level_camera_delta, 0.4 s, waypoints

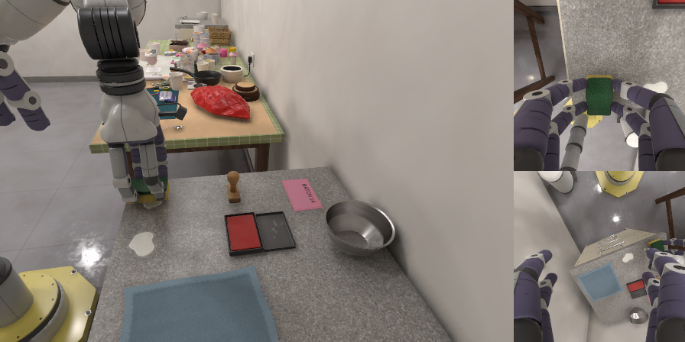R -356 176 261, 0 100 0, 20 0 98, 202, tips 30 -117 235, 29 116 235, -29 116 235, -29 -116 235. L -250 434 555, 2 100 0, 17 -1 -99, 50, tips 29 37 234, 29 -38 234, -29 -38 234, -29 38 234. Camera 1352, 2 57 82, 100 -4 0

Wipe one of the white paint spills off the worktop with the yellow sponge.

R501501500500500500500 L499522501501499502484t500498500i500503499m500505499r500495499
